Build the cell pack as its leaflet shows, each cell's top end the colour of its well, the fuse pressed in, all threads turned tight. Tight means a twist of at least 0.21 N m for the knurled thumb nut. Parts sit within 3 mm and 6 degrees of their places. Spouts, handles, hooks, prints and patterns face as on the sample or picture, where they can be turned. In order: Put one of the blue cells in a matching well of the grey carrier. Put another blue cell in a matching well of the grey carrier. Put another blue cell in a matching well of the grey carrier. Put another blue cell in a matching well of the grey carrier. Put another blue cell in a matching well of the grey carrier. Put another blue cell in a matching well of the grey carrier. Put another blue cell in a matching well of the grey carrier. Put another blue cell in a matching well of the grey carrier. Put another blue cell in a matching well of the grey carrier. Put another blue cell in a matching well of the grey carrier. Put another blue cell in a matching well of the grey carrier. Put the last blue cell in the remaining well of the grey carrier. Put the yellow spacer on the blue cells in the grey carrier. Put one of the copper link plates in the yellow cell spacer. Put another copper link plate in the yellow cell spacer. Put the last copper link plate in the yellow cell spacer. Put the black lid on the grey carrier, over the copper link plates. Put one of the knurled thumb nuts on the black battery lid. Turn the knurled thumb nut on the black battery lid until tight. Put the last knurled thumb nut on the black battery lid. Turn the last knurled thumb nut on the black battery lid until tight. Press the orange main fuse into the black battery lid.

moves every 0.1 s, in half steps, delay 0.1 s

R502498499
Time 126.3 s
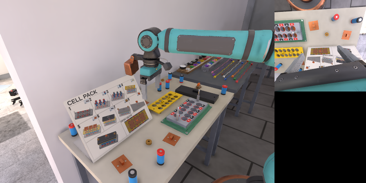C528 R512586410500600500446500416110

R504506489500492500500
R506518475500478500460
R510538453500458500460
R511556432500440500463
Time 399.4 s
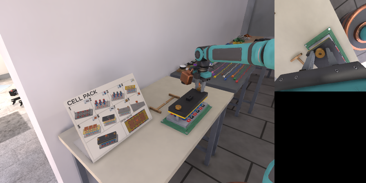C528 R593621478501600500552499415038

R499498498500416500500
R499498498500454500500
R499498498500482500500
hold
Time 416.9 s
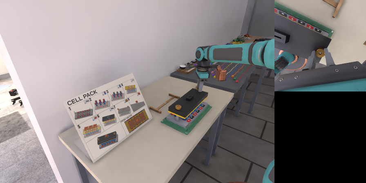C528 R593621478499600500510500600027

R499496498500504500517
hold
hold
R501498497
R502488499
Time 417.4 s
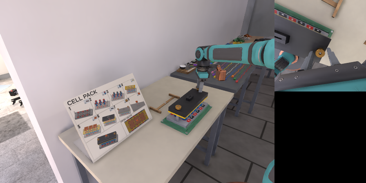C528 R593621478500600500511500599044

R503468501501498502500
R508452521501490502500
R521450556500478500500
R534462592500466500500
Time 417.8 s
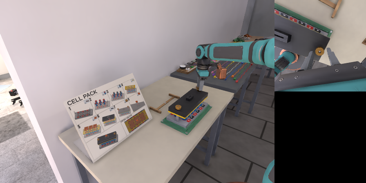C528 R594616480499600500509500600044

R542476617500460500500
R545484623502458499490
R546490625502458499500
R546494625502456499500
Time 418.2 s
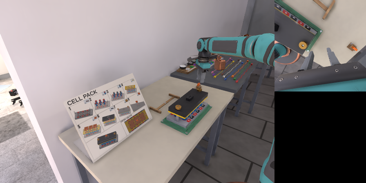C528 R600612499499600500486500599034

R546500625502456499500
R546508625502458499500
R544516621502458499500
R542530617500458500500
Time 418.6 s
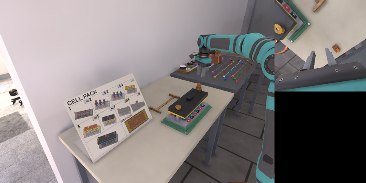C528 R608613521499600500461500592034

R539550610500458500500
R534570597500458500500
R528588575503460501500
R518590549503464501500
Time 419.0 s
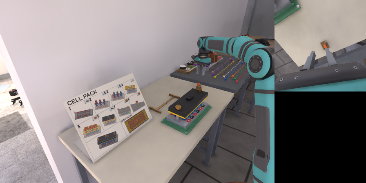C528 R615622540499600499439500579034

R510576524503472501500
R504552509502482499500
R503526501502490499500
hold
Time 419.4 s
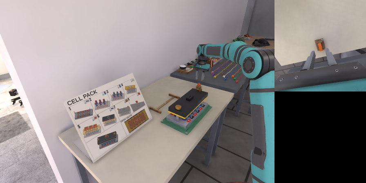C528 R617635545499600499427500568034

hold
hold
R497514495500502500500
R495530494500504500500
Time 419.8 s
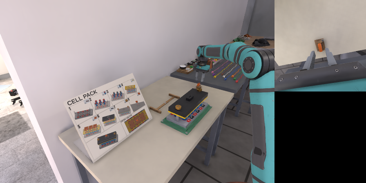C528 R617636545499600500426499568034

R495540494
R498538496500504500500
R501528497
R501522497
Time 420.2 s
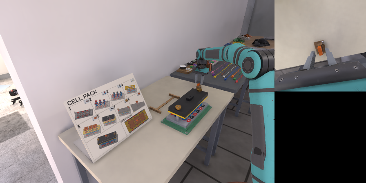C528 R617642544499600499428500569034

hold
hold
R499498498
R499498498500500500466
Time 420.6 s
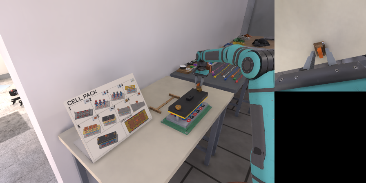C528 R617645544499600499428500569034

hold
hold
hold
R501496497
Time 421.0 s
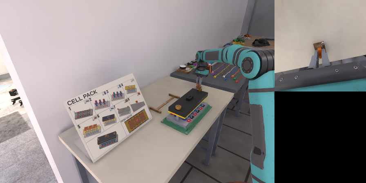C528 R617645544499600499428500569011

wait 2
R499472498
R498446496
R495410489
R492386479
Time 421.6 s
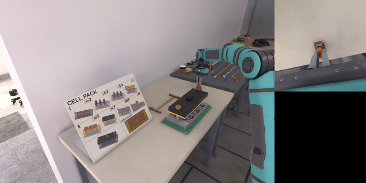C528 R617638544499600499428500569011

R483376461
R474378443500498500500
R462394423
R454410407
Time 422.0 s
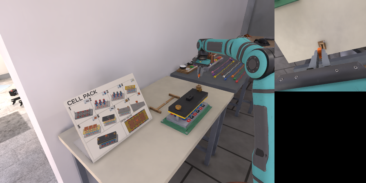C528 R613618536499600500428500569011

R447430392
R443444385
R441460380
R440470378
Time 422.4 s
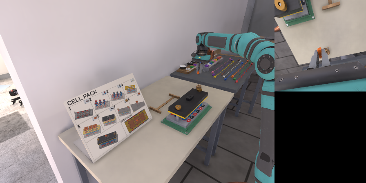C528 R605609520499600500427500569011

R439482376
R440488373500498500500
R440494373
R440496373
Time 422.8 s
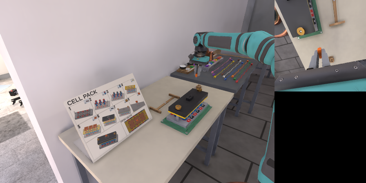C528 R594606500500600500427500568011

R438500374
R438502374
R438504374
R439506376
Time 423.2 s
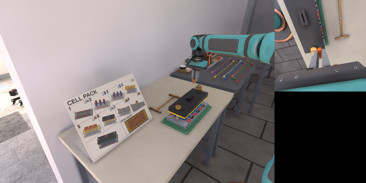C528 R582606476500600500427500568011

R443510379
R446516386
R459524413
R473528444
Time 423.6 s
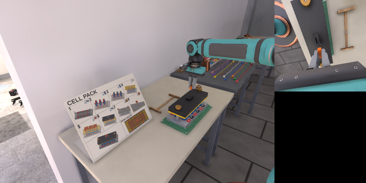C528 R573609457500600500427500568011

R488522475
hold
R500500496
R501498497500498500500
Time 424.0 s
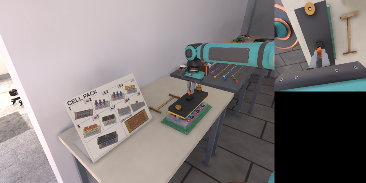C528 R571612454499600500427500568011

hold
hold
R501502497
R501508497
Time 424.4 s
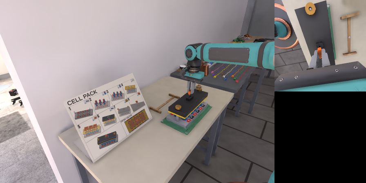C528 R571612454499600500426500568011

R501512497
R499512498
R500512500
R500512500
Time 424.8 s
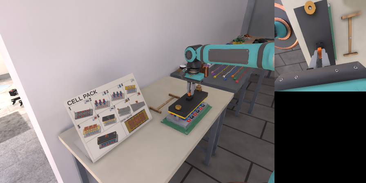C528 R571614454500600500426500568011

hold
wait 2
R502502499
R502492499
hold
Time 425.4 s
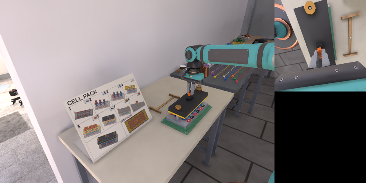C528 R571614454499600499426500568011

R499492498
R498498496
R499506498
R501510497
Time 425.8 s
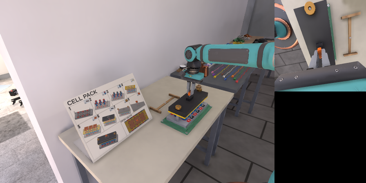C528 R570614454500600500426500568011

R502512499
hold
R502510499500500500500
hold
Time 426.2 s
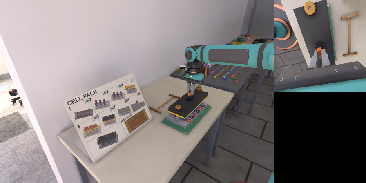C528 R571614454499600499426499568011

hold
R502500499
R502492499
hold
R504492500
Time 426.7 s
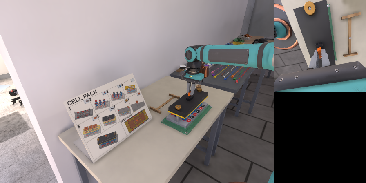C528 R571614454499600499426500568011

R504498500
R503506501
R502510499
R499512498
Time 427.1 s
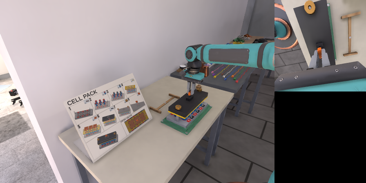C528 R571615454499600500426500568011

hold
hold
hold
R501500497
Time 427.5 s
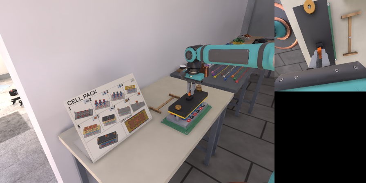C528 R571615454500600500426500568011

R501492497
R501490497
R500492496
R502498495
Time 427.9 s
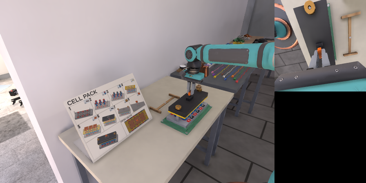C528 R571614454499600500426500568011

R500506496
R501510497
R502512499
R502508499
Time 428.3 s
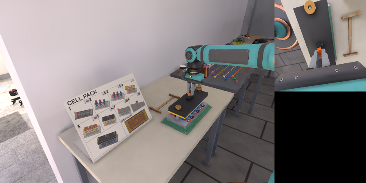C528 R571615454499600500426499568011

hold
hold
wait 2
R501504497
R501508497
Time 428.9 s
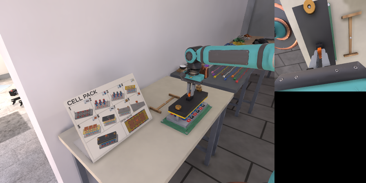C528 R571616454499600500426499568011

R501512497
R501516497
R501518497
R501520497
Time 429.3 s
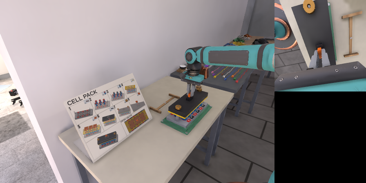C528 R571617454499600500426499568011

hold
hold
R501508497
R501504497
R501498497
R503494496
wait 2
R501492497500500500525
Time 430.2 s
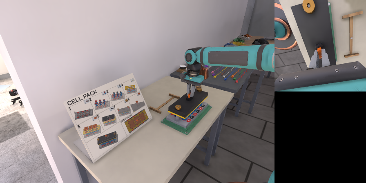C528 R571618454499600500426499568011

hold
hold
hold
R502496499
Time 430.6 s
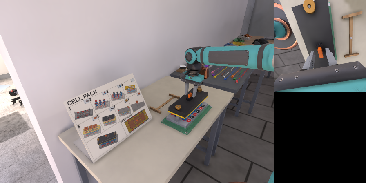C528 R571617454499600500426499568036

R502480499
R501458497500500500509
R503430496
R505412496500500500509
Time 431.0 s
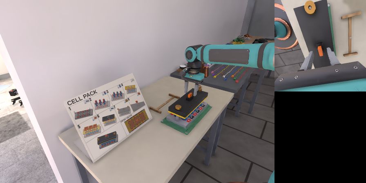C528 R571611454499600500426499568045

R511402490
R518404482500500500506
R530414470
R541428462
